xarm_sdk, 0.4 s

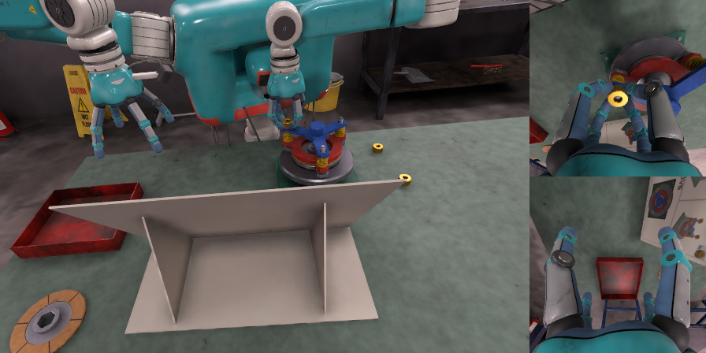R 326 -339 224, -1 0 -100, 47 -88 -1, 126, tips 0 -73 123, 72 0 123, 0 72 123, -72 0 123. L 290 -17 144, -1 1 -100, -22 98 1, 22, tips 0 18 123, 18 0 123, 0 -17 123, -18 0 123. Base. Camera 854 -246 490, -74 21 -64, 34 94 -9
right.set_servo_cartesian([326.4, -339.4, 224.2, -179.5, 0.6, 27.9])
right.set_gripper_position(850)
right.move_thumb(0.0, -72.6, 123.2)
right.move_index(72.4, 0.0, 123.3)
right.move_middle(0.0, 72.4, 123.3)
right.move_ring(-72.4, 0.0, 123.3)
left.set_servo_cartesian([289.9, -16.9, 143.6, 179.4, -0.4, -167.2])
left.set_gripper_position(150)
left.move_thumb(0.0, 18.2, 123.1)
left.move_index(17.6, 0.0, 123.4)
left.move_middle(0.0, -17.5, 122.9)
left.move_ring(-18.0, 0.0, 123.2)
base.move(0.0, 0.0, 0.0)

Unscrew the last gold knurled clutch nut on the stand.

right.set_servo_cartesian([326.2, -339.5, 224.2, -179.6, 0.6, 27.9])
left.set_servo_cartesian([289.7, -17.1, 144.4, 179.5, -0.1, -121.0])
left.set_gripper_position(49)
left.move_thumb(0.0, 7.6, 118.4)
left.move_index(1.6, 0.0, 115.4)
left.move_middle(0.0, -3.2, 115.4)
left.move_ring(-2.2, 0.0, 115.2)
